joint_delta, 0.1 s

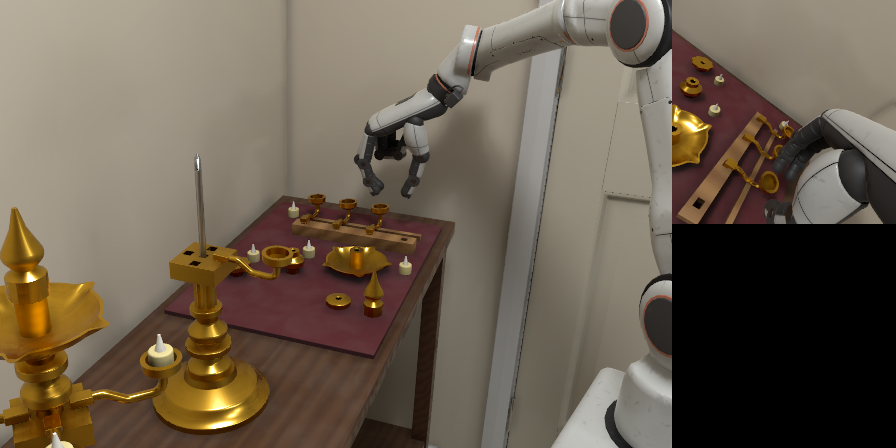R joints 34 20 91 22 57 -85, 647 -251 839, 0 0 -100, 96 28 0, 36, tips 21 37 177, 33 95 178, 9 95 178, -14 57 94, -31 56 85. Torso joints 306. Base. Camera -2 868 1345, 52 -75 -42, -82 -58 2

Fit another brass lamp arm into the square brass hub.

R497505499504493501499t500500500i500499500m500500500r500500500l500500500 B500500500
